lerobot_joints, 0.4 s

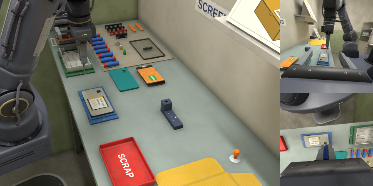R joints 1 20 42 116 -30 67 -110, 327 -69 152, -1 0 -100, 21 98 0, 12. L joints 20 38 1 110 53 89 -148, 371 101 163, -21 -98 0, -98 21 0, 94. Torso joints 499. Base. Camera -14 -908 640, 46 68 -58, 83 -55 1
{"right_j1.pos": 0.7, "right_j2.pos": 19.5, "right_j3.pos": 41.9, "right_j4.pos": 116.0, "right_j5.pos": -30.4, "right_j6.pos": 67.0, "right_j7.pos": -110.0, "right_grip.pos": 11, "left_j1.pos": 20.1, "left_j2.pos": 37.6, "left_j3.pos": 1.4, "left_j4.pos": 109.5, "left_j5.pos": 53.0, "left_j6.pos": 88.7, "left_j7.pos": -148.0, "left_grip.pos": 85, "t1.pos": 499.0, "forward.pos": 0.0, "left.pos": 0.0, "turn_left.pos": 0.0}

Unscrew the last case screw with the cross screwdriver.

{"right_j1.pos": 10.4, "right_j2.pos": 15.9, "right_j3.pos": 33.2, "right_j4.pos": 114.8, "right_j5.pos": -30.3, "right_j6.pos": 63.5, "right_j7.pos": -103.7, "right_grip.pos": 0, "left_j1.pos": 20.1, "left_j2.pos": 37.6, "left_j3.pos": 1.4, "left_j4.pos": 109.5, "left_j5.pos": 53.0, "left_j6.pos": 88.7, "left_j7.pos": -148.0, "left_grip.pos": 85, "t1.pos": 499.0, "forward.pos": -0.1, "left.pos": -0.1, "turn_left.pos": 0.0}
